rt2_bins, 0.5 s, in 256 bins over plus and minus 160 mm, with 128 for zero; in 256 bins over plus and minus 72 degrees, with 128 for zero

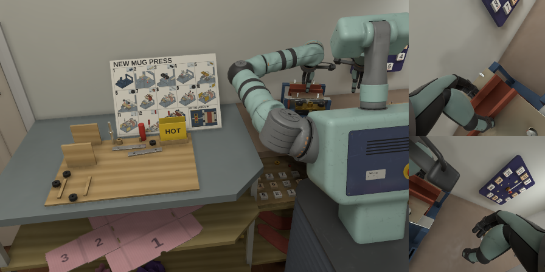R 450 -159 174, 0 0 -100, 77 -64 0, 34, tips 13 16 104, 18 62 105, 3 63 106. L 590 -34 126, 1 0 -100, -96 28 -1, 46, tips 13 -7 104, 18 -66 105, 4 -66 105. Base. Camera -576 515 688, 84 -8 -54, -12 -99 -3

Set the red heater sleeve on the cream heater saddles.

0 128 128 128 128 128 128 148 128 128 128 128 128 128 128 128 128 128 128 128 128 128 128 69 128 138 128 128 118 128 128 119 128 128 128 128
